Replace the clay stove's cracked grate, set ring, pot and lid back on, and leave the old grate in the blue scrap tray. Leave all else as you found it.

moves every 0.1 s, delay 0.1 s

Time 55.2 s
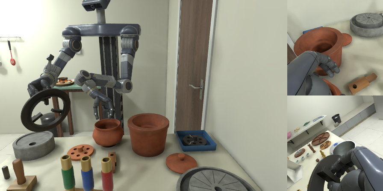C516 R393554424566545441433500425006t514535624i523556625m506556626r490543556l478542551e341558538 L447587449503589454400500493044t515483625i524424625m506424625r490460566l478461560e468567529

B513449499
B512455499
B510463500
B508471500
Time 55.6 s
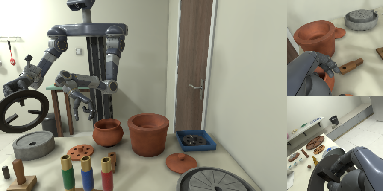C516 R370554421566545440433500426006t514535624i523556625m506556626r490543556l478542551e318558535 L424587445503589454400501494044t515483625i524424625m506424625r490460566l478461560e444567526

B505479500
R503497503500500500500 B503488500
hold
hold
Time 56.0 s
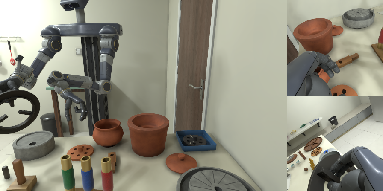C516 R362554420567545441433500425006t514535624i523556625m506556626r490543556l478542551e308558533 L417587444504589454400501494044t515483625i524424625m506424625r490460566l478461560e435567524

hold
hold
R498497501
hold
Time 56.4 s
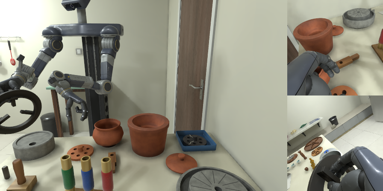C516 R364554420566545441433500425007t514535624i523556625m506556626r490543556l478542551e308558534 L418587444503589454400500494044t515483625i524424625m506424625r490460566l478461560e435567524

hold
hold
hold
L502510502
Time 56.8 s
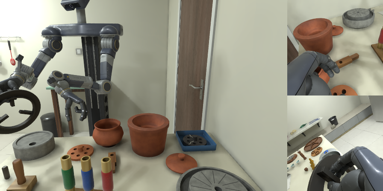C516 R363554420566545441433500425006t514535624i523556625m506556626r490543556l478542551e308558533 L417587444503589454400500494044t515483625i524424625m506424625r490460566l478461560e434567524

L502522502
L502534502
L502541502
L502543502
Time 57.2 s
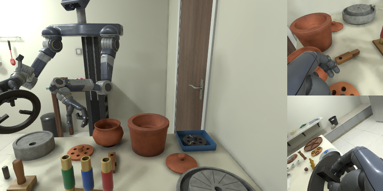C516 R363554420566545441433500425006t514535624i523556625m506556626r490543556l478542551e308558533 L418599444503589454400500494044t515483625i524424625m506424625r490460566l478461560e435568527

L503540502
L503530502499500501500
L502520503
L501509502
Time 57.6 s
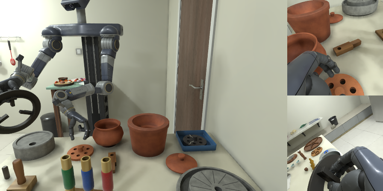C516 R363554420566545441433500425006t514535624i523556625m506556626r490543556l478542551e308558533 L418614445503588453400500494044t515483625i524424625m506424625r490460566l478461560e436570530

hold
hold
hold
hold
L500507501
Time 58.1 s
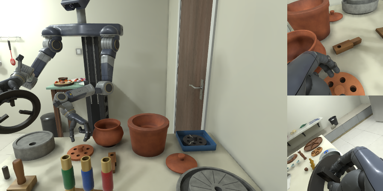C516 R363554420566545441433500425006t514535624i523556625m506556626r490543556l478542551e308558533 L418616445503588453400500494044t515483625i524424625m506424625r490460566l478461560e436570530

L500515501500501500500
L500520502
L500520502t500495500i500504500m500504500
L501518501t500494500i500505500m500505500
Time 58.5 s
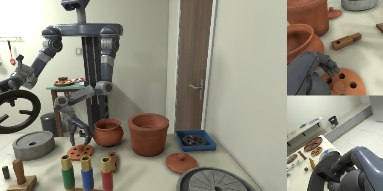C516 R363554420566545441433500425006t514535624i523556625m506556626r490543556l478542551e308558533 L418623445502588453400500494044t515483625i524424625m506424625r490460566l478461560e435570530

L501513501500500500500t500494500
L501507502t500495500i500504500m500505500
Lt500495500i500504500m500505500
Lt500495500i500504500m501505500
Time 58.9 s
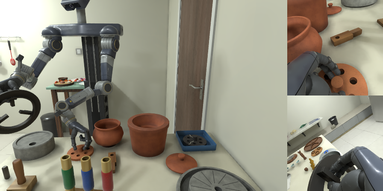C516 R363554420566545441433500425006t514535624i523556625m506556626r490543556l478542551e308558533 L418628445503588453400500494030t515476625i524430625m506431625r490460566l478461560e434569529

Lt500495500i500504500m501505500
Lt500495500i500504500m500505500
Lt500500499i500504500m500505500
Li500505500m499500500
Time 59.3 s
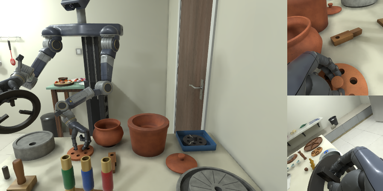C516 R363554420566545441433500425006t514535624i523556625m506556626r490543556l478542551e308558533 L418628445503588453400500494021t515471625i524435625m506436626r490460566l478461560e434569529

Li499505500m500499499
Lt500494499i499501500m500503499
Lt501488498i499503499m500506498r500500498l501499498
Lr500500497
Lt501488497i499505498m500506498r500500497l501499497
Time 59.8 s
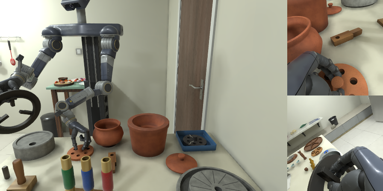C516 R363554420566545441433500425006t514535624i523556625m506556626r490543556l478542551e308558533 L418628445503588453400500494020t515471624i524437626m506437625r490460565l479461559e434569529

Lt501488497m500507498r500500497
Lr500500497l500500498
L501497501r500500497l500500498
L500487501r500500497l500500498
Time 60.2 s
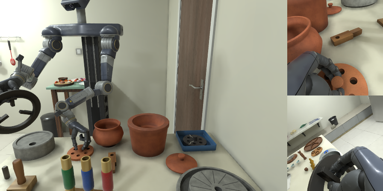C516 R363554420566545441433500425006t514535624i523556625m506556626r490543556l478542551e308558533 L418628445503588453400500494019t515470624i524437625m507437626r490460561l479460556e434569529

L499475501500502500500t501487496m499507497r500500497l500499498
L497468501499508500500t501486496i499506498m499508497l500499498
L495466501499514500500t501487496i499505498m500507497r500499498l500499498
L493467501500517500500t501486496i499506498m500508497l500499498
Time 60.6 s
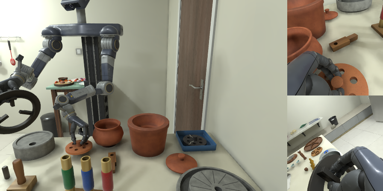C516 R363554420566545441433500425006t514535624i523556625m506556626r490543556l478542551e308558533 L417618445499588453400500503018t515470624i523437625m506437626r490460558l478459553e436570531

L493469500500518500500t501484495i499507498m500509496
L493471499499518500500r499499499l500499499
L493472499499518500500
L492471500500519500500r500499499
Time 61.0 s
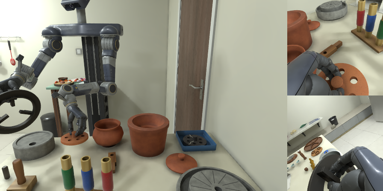C516 R363554420566545441433500425006t514535624i523556625m506556626r490543556l478542551e308558533 L413605444486588455404500529018t515470624i523437625m506437625r490459557l478458551e440573537

L492471500500519500500
L492471500499518500500r500498499
L492471500499518500500
L493472500500518500500
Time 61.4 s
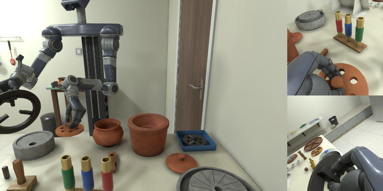C516 R363554420566545441433500425006t514535624i523556625m506556626r490543556l478542551e308558533 L409593443475588461416500554018t515470624i523437625m506437625r490457556l478458551e442573540

L494475499500516500500
L495480500499512500500
L497486501499509500500e504499494
L499492501e504499495
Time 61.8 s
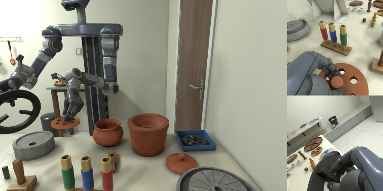C516 R363554420566545441433500425006t514535624i523556625m506556626r490543556l478542551e308558533 L406584443467588467430500571018t515470624i523437625m506437625r490457556l478458551e443573540

R500497502
hold
hold
hold
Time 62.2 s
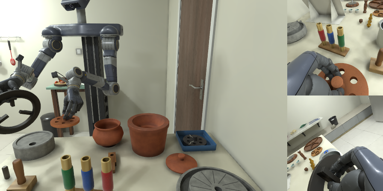C516 R363554420566545441433500425006t514535624i523556625m506556626r490543556l478542551e308558533 L406583443466588468431500573018t515470624i523437625m506437625r490457556l478458551e444573539

hold
B499505500
B496513500
B493523500
B491533500
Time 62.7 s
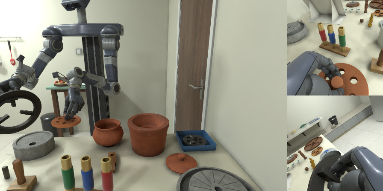C516 R365554420567545441433500426006t514535624i523556625m506556626r490543556l478542551e310558534 L408584443467589468431501573018t515470624i523437625m506437625r490457556l478458551e447573539

L506498503500500501500 B489541500
L504498502 B487548500
B486554500
Lm499510495 B485559500
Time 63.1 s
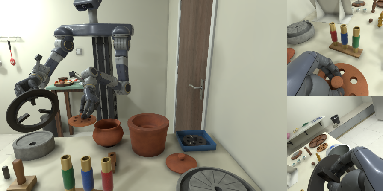C516 R386554423567545441433500425006t514535624i523556625m506556626r490543556l478542551e328558536 L429583446466588468431500573018t515470624i523437625m506437625r490457556l478458551e464573542

B483563500
B482565500
B482566500
B482566500
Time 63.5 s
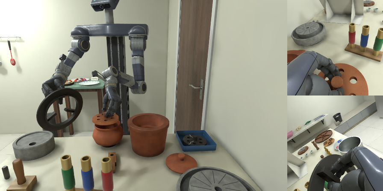C516 R414554428566545441433500425006t514535624i523556625m506556626r490543556l478542551e355558541 L457583451466588468431500573018t515470624i523437625m505437625r490457556l478458551e492573546

B483564500
B484560500
B485555500
B486550500
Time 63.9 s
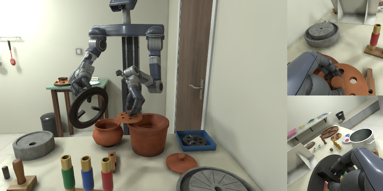C516 R443554432566545441433500425007t514535624i523556625m506556626r490543556l478542551e384558545 L485584455466588468431500573018t515470624i523437625m505437625r490457556l478458551e520573550

B488543500
B490535500
B493527500
B496518500
